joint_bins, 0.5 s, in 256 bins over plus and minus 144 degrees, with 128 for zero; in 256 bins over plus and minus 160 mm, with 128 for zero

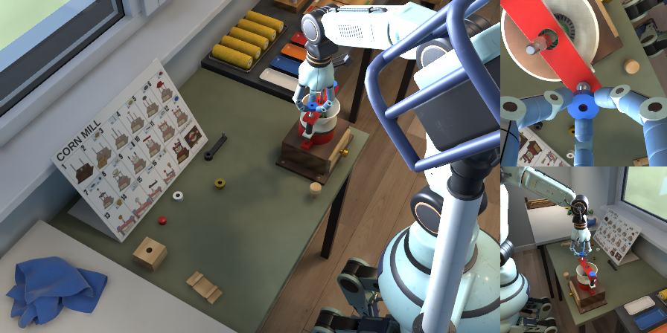R joints 23 0 109 4 61 -141, 358 -148 250, 0 -1 -100, -44 90 -1, 23, tips 0 -20 146, 17 10 146, -16 10 146. Torso joints 188. Base. Camera 20 762 1190, 31 -54 -78, -86 -50 0

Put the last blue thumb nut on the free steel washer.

127 128 129 127 126 129 14 128 128 128 128 128 128 127 128 129 128 128 128 128
